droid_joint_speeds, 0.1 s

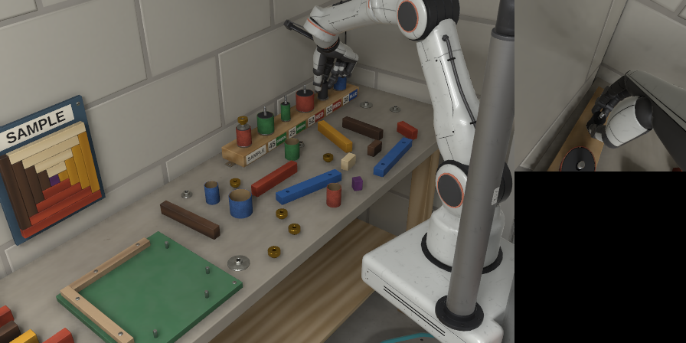R joints 8 25 89 -55 51 80, 752 -187 85, 23 7 -97, 31 -95 1, 21, tips 21 44 176, 33 86 178, 9 88 177, -15 61 79, -31 60 72. Torso joints 410. Base. Camera -517 894 832, 71 -46 -54, -57 -82 -5

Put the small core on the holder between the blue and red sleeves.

[-0.01, 0.00, 0.02, -0.01, -0.01, 0.02, 0.94, -0.033, -0.213, 0.072, 0.020, 0.104, 0.037, 0.004, 0.102, 0.046, 0.000, 0.000, 0.000, 0.000, 0.000, 0.000, 0.000, 0.000, 0.000, 0.00]
